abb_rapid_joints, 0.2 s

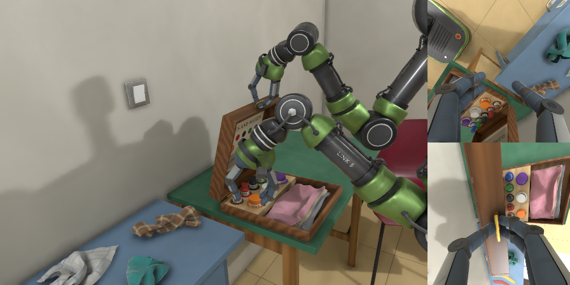R joints -34 25 125 -29 -94 -164, 557 1 1134, 34 0 -94, -94 0 -34, 1, tips 0 -11 145, 12 7 147, -12 7 146. L joints 8 -11 143 -16 -86 -156, 421 296 981, 17 -1 -98, 80 59 13, 45, tips 0 31 146, 12 -30 147, -12 -30 147. Torso joints 624. Base. Camera 74 821 1357, 61 -72 -34, -78 -62 -10
T_ROB_R: MoveAbsJ [-33.7,25.4,124.6,-28.8,-94.4,-163.9], vmax, fine, tool0;
T_ROB_R: g_MoveTo 1.2;
T_ROB_R: Set_thumb [0.0,-11.2,144.7];
T_ROB_R: Set_index [11.5,7.0,146.7];
T_ROB_R: Set_middle [-11.5,7.2,146.2];
T_ROB_L: MoveAbsJ [8.4,-10.9,143.0,-15.8,-86.1,-155.7], vmax, fine, tool0;
T_ROB_L: g_MoveTo 44.6;
T_ROB_L: Set_thumb [0.0,31.3,145.6];
T_ROB_L: Set_index [11.5,-30.4,146.9];
T_ROB_L: Set_middle [-11.5,-30.4,147.0];
Set_torso [624.5];
Set_base [0.0,0.0,0.0];

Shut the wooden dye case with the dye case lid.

T_ROB_R: MoveAbsJ [-36.1,21.4,128.9,-31.6,-92.3,-162.8], vmax, fine, tool0;
T_ROB_R: g_MoveTo 0.0;
T_ROB_R: Set_thumb [0.0,0.5,139.6];
T_ROB_R: Set_index [11.5,-3.9,141.7];
T_ROB_R: Set_middle [-11.5,-1.6,142.3];
T_ROB_L: MoveAbsJ [8.4,-11.0,143.0,-15.8,-86.1,-155.6], vmax, fine, tool0;
T_ROB_L: g_MoveTo 45.0;
T_ROB_L: Set_index [11.5,-30.6,146.9];
T_ROB_L: Set_middle [-11.5,-30.6,147.0];
Set_base [0.0,-0.1,0.0];
